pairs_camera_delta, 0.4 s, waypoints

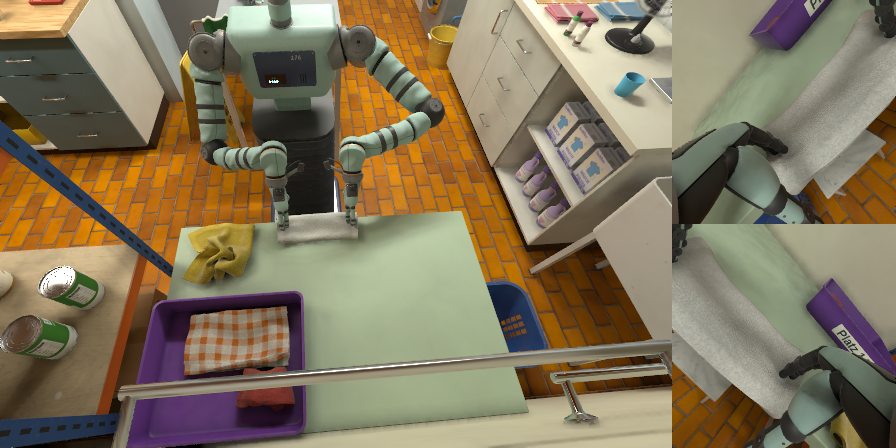R -166 -30 1006, -2 47 88, 7 88 -46, 79, tips 13 -9 103, 18 77 107, 4 87 105. L 41 -45 1018, -1 46 89, -8 -89 45, 80, tips 13 9 104, 17 -78 107, 4 -88 105. Base. Camera 1716, 1 -50 -86

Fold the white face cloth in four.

R: position x=+2 y=+16 z=-7 rotation rx=+0.4 ry=+0.0 rz=+0.0 grip=+2 index index_x=+0 index_y=+1 index_z=+0 middle middle_x=-1 middle_y=+4 middle_z=-1 | L: position x=+2 y=+17 z=-7 rotation rx=+0.5 ry=-0.1 rz=+0.0 grip=+1 thumb thumb_x=+0 thumb_y=-1 thumb_z=+1 index index_x=+1 index_y=-2 index_z=-1 middle middle_x=+0 middle_y=-3 middle_z=+0 | base forward=+0 left=+0 turn_left=+0.0
